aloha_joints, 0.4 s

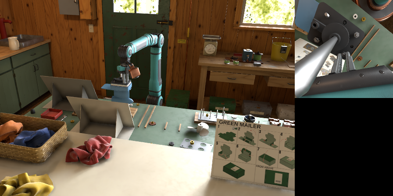R joints 12 -4 96 0 88 -57, 608 -118 283, 0 1 -100, -70 71 0, 13. Base. Camera 2325 427 967, -89 -20 -41, -22 97 2
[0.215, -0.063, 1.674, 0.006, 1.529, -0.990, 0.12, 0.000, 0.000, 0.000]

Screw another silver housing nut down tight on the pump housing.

[0.220, -0.061, 1.674, 0.004, 1.527, -0.184, 0.06, 0.000, 0.000, 0.000]
